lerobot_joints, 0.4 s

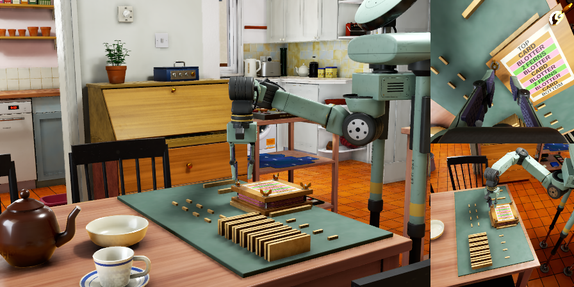R joints 40 105 -79 110 -72 95 -1, 655 134 862, 0 0 -100, -96 28 0, 30. Torso joints 543. Base. Camera 946 1600 1199, -14 -98 -16, -99 15 -2
{"j1.pos": 40.0, "j2.pos": 105.4, "j3.pos": -78.6, "j4.pos": 109.8, "j5.pos": -71.7, "j6.pos": 95.1, "j7.pos": -1.4, "grip.pos": 25, "t1.pos": 543.2, "forward.pos": 0.0, "left.pos": 0.0, "turn_left.pos": 0.0}

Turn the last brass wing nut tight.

{"j1.pos": 32.4, "j2.pos": 102.4, "j3.pos": -76.2, "j4.pos": 110.0, "j5.pos": -73.7, "j6.pos": 98.1, "j7.pos": -36.2, "grip.pos": 25, "t1.pos": 543.2, "forward.pos": 0.1, "left.pos": 0.0, "turn_left.pos": 0.0}
